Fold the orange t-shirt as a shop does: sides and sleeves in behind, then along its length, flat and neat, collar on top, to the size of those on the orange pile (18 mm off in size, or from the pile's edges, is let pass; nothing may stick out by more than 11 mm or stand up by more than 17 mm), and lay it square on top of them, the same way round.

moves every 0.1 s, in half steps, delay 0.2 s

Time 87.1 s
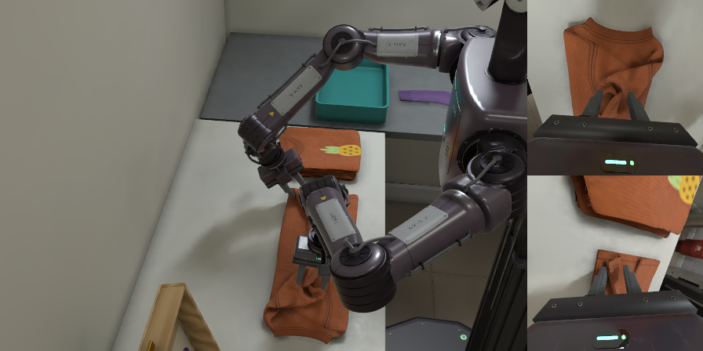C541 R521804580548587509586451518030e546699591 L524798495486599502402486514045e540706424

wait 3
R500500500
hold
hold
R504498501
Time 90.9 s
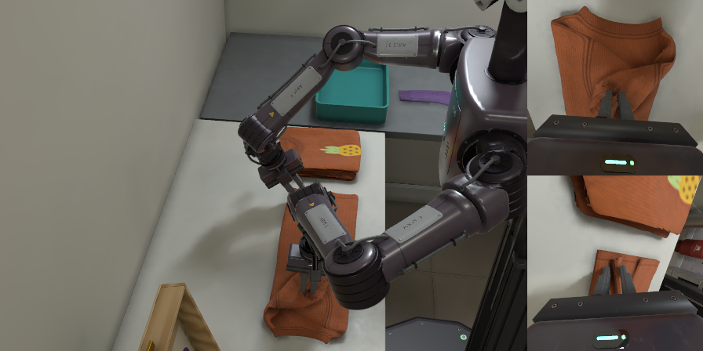C541 R521805580548587509585451518018e546700591 L523806496493600501401493513011e538710428

L502500501500502500495
R503498503500500500500
hold
hold
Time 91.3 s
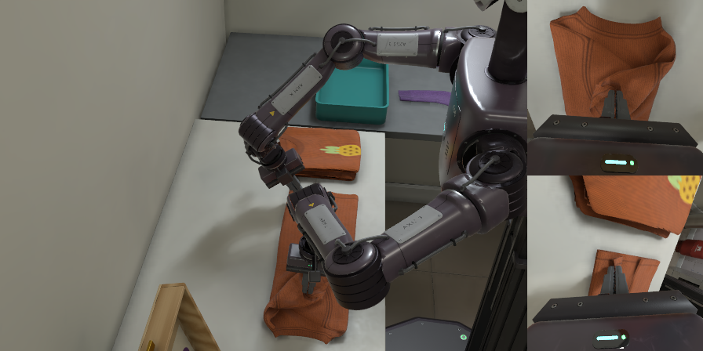C541 R521805580548587509586451518002e546699592 L523806496493600501401493514003e538710428

hold
hold
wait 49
R506496502499504510500 L504484499501500504500
R508490502499510520500 L505470497502500509500
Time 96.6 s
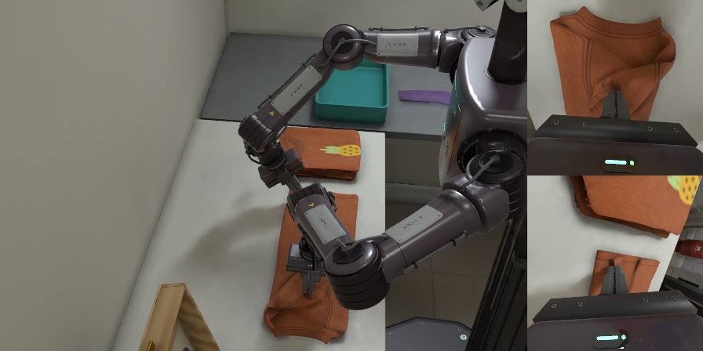C541 R521805580548587509585451518002e546699592 L523806496493600501401493514003e538710428

R508486502497512526500 L507464496501500511500e503480488
R508486502497512526500 L507466496500500508500
R506486502497512526500 L505466495500500508495
R504488501497510526500 L503466497502500509500
